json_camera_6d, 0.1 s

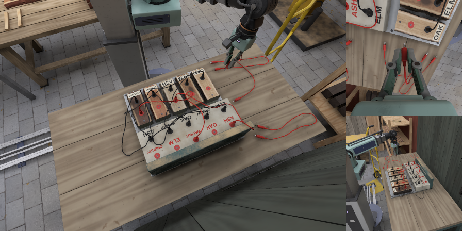R 229 -215 718, -15 53 84, -64 -70 32, 11. Base. Camera 1606, -1 -41 -91
{"arm": {"position": [0.229, -0.215, 0.718], "rotation": [-0.757, 0.483, -0.440, -0.636, -0.701, 0.324], "gripper": 0.011}, "base": [0.000, 0.000, 0.000]}

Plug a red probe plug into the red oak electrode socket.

{"arm": {"position": [0.200, -0.214, 0.701], "rotation": [-0.778, 0.582, -0.238, -0.628, -0.705, 0.329], "gripper": 0.000}, "base": [0.000, 0.000, 0.000]}
